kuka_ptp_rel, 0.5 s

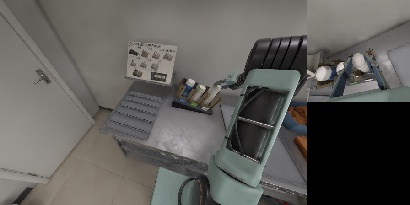R joints 3 39 -26 87 70 44 -61, 720 -130 1101, 62 23 -75, 0 -96 -29, 46. Torso joints 433. Base. Head 17 47. Camera -3 158 1570, 65 20 -73, 29 -96 0

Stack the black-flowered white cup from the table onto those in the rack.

PTP_REL {A1 1.29, A2 2.89, A3 3.42, A4 1.91, A5 4.61, A6 -3.82, A7 -5.77}
GRIP(44.6)
